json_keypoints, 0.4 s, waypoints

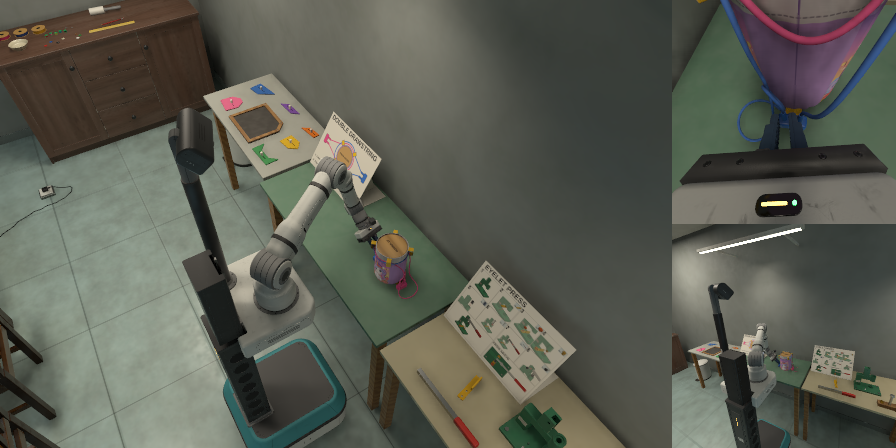R 582 94 43, 14 -69 -71, -98 -20 0, 13. Base. Camera -224 -936 1718, 33 57 -76, 86 -52 -2
{"arm": {"points": [564.5, 176.8, 128.3, 597.7, 97.2, 43.2, 565.4, 90.6, 43.2]}, "base": [0.0, 0.0, 0.000]}

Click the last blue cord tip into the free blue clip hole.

{"arm": {"points": [558.2, 198.2, 162.1, 591.2, 120.8, 74.9, 558.9, 114.2, 74.8]}}
